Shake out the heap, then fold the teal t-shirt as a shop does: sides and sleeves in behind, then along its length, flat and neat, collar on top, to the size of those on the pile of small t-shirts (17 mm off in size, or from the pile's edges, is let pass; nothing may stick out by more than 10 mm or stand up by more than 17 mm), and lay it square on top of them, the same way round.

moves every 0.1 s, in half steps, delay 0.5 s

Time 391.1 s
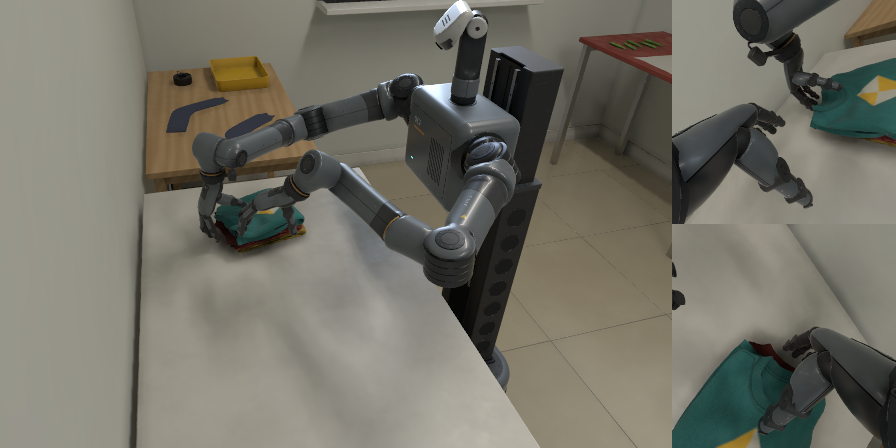C535 R427701539549582528428557459096t517487622i529606623m506607625r482607621e480659603 L459684505491600501599509489096t527509623i529391622m506392624r482392621e551649437

Li500496496
Lt495497499i500497496
Li500497496
Lt498499500i500498497
Lt500500501i500497496
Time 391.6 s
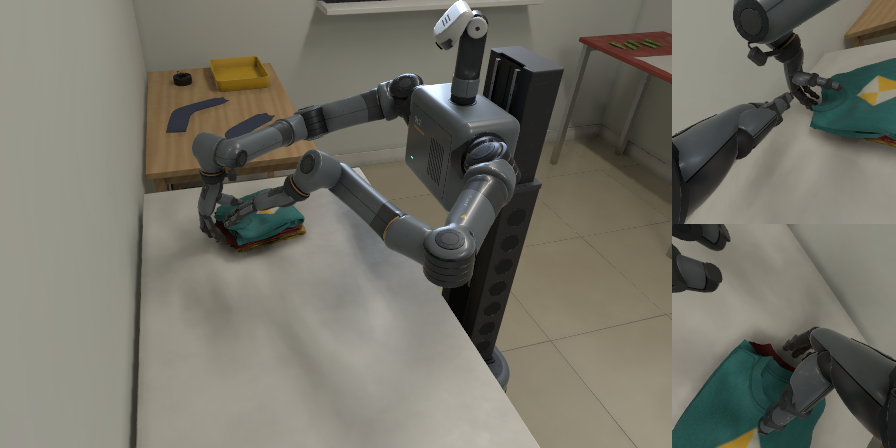C535 R427701539549582528428557459096t517487622i529606623m506607625r482607621e480659603 L459684505491600501599509489029t566401575i533361601m506350605r479359601e551649437

Lt499500500i500498497
Li500497496
hold
hold
hold
Li500498498
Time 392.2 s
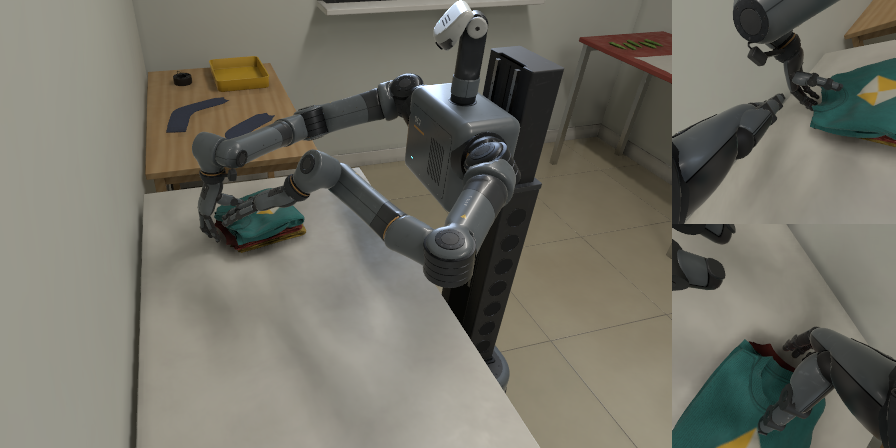C535 R427701539549582528428557459096t517487622i529606623m506607625r482607621e480659603 L459684505491600501599509489027t559397574i533359599m506347601r478356597e551649437

Li500498497
hold
Li500499498
Li500501500
Li500501501
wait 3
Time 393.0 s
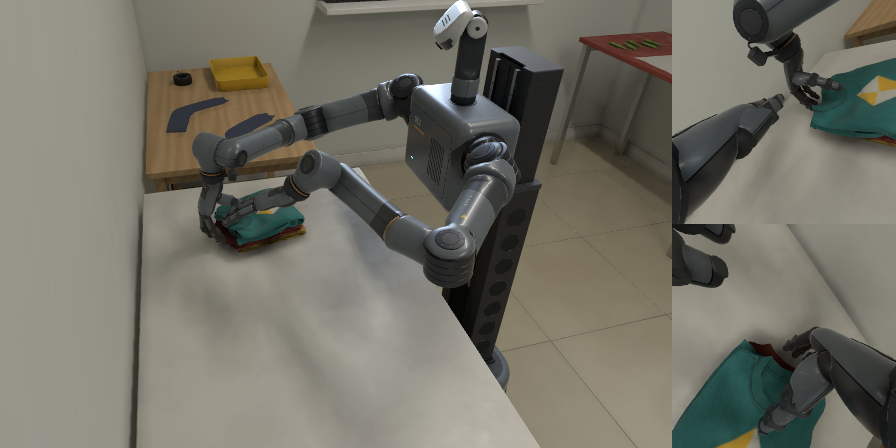C535 R427701539549582528428557459096t517487622i529606623m506607625r482607621e480659603 L459684505491600501599509489028t558397574i533357596m506347601r478356597e551649437

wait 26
L504500507
L509500514499500498500
L514500523
L518500528501500497500
L523500532501498496500
L525502538500498494500
L527502542
